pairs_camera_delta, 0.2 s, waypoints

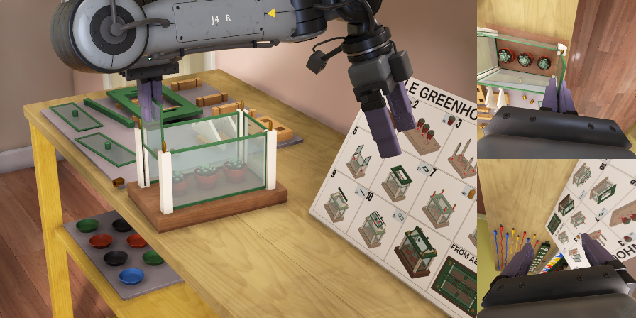R 228 -35 1098, 35 90 25, 39 -39 84, 94. L -155 -82 1354, 0 91 42, -89 20 -41, 7. Base. Camera 688, 0 -91 -42

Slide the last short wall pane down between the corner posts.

R: position x=+0 y=+0 z=+0 | L: position x=+0 y=+25 z=+12 rotation rx=-0.6 ry=-0.1 rz=+0.2 grip=-7
